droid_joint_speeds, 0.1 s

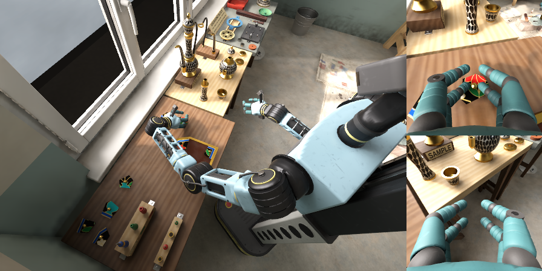R joints -19 6 -23 128 -31 -65 127, 451 -168 69, 77 -15 -62, -20 -98 -2, 23, tips 19 -20 131, 19 20 131, -19 20 131, -19 -20 131. L joints 37 18 -14 52 76 -75 6, 601 155 34, 22 -78 -59, -96 -28 0, 14, tips 19 15 131, 19 -15 131, -19 -16 131, -19 15 131. Torso joints 614. Base. Camera 99 456 869, 37 -34 -87, -60 -80 6

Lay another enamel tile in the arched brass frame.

[0.00, 0.00, 0.00, 0.00, 0.00, 0.00, 0.00, 0.79, 0.000, 0.000, 0.000, 0.000, 0.000, 0.000, 0.000, 0.000, 0.000, 0.000, 0.000, 0.000, -0.01, 0.01, 0.01, 0.02, 0.00, -0.01, 0.00, 0.95, 0.000, -0.024, 0.001, 0.000, 0.013, 0.000, 0.000, 0.017, 0.001, 0.000, -0.020, 0.001, 0.000, 0.000, 0.000, 0.00]
